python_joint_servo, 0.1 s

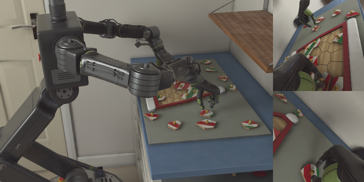R joints 85 55 -97 101 53 -56 59, 556 -256 49, 0 0 -100, 100 0 0, 12, tips 15 27 124, 15 66 125, 6 43 74, -10 40 66, -21 39 60. L joints 64 39 -70 101 76 -60 -9, 480 68 49, 0 0 -100, -42 91 0, 2, tips 15 -34 124, 16 -56 125, 7 -45 63, -10 -43 55, -22 -42 50. Torso joints 344. Base. Camera -10 -1425 757, 20 87 -44, 97 -25 -4
right.servo_j([1.484, 0.956, -1.701, 1.761, 0.928, -0.984, 1.033])
right.gripper.move(0.012)
right.move_thumb(0.015, 0.027, 0.124)
right.move_index(0.015, 0.066, 0.125)
right.move_middle(0.006, 0.043, 0.074)
right.move_ring(-0.010, 0.040, 0.066)
right.move_little(-0.021, 0.039, 0.060)
left.servo_j([1.125, 0.684, -1.220, 1.771, 1.335, -1.050, -0.151])
left.gripper.move(0.002)
left.move_thumb(0.015, -0.034, 0.124)
left.move_index(0.016, -0.056, 0.125)
left.move_middle(0.007, -0.045, 0.063)
left.move_ring(-0.010, -0.043, 0.055)
left.move_little(-0.022, -0.042, 0.050)
torso.move(0.344)
base.move(0.000, 0.000, 0.000)

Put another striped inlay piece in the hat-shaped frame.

right.servo_j([1.472, 0.954, -1.702, 1.758, 0.916, -0.975, 1.039])
right.move_thumb(0.015, 0.028, 0.124)
right.move_middle(0.006, 0.044, 0.074)
right.move_ring(-0.010, 0.041, 0.065)
left.servo_j([1.119, 0.685, -1.222, 1.770, 1.330, -1.045, -0.153])
left.gripper.move(0.000)
left.move_thumb(0.016, -0.048, 0.120)
left.move_index(0.018, -0.044, 0.121)
left.move_ring(-0.010, -0.043, 0.056)
